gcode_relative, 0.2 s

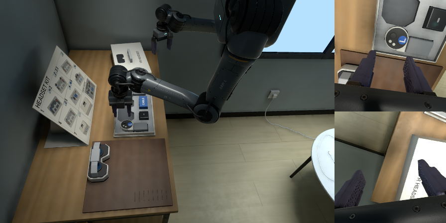R 300 -290 196, 0 0 -100, 77 64 0, 94. L 434 168 134, 0 -1 -100, -98 -18 0, 50. Base. Camera 247 823 882, -1 -68 -73, -99 -7 8

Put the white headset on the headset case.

T2 G91 G1 X20.3 Y55.4 Z0.0
